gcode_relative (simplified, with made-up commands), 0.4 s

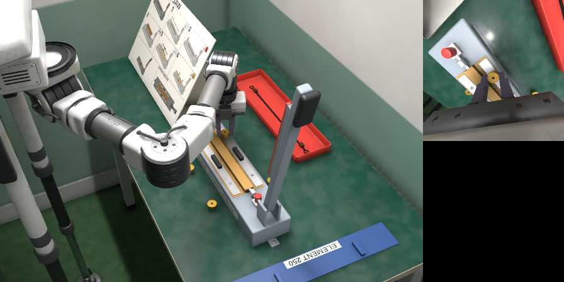R 650 -3 88, 0 0 -100, 97 -23 0, 24. Base. Camera 359 -1028 1055, 17 71 -69, 96 -27 -3

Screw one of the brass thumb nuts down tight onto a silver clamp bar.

G91 G1 X0.2 Y-0.1 Z0.0 A0.0 B0.0 C-0.2 S38.7
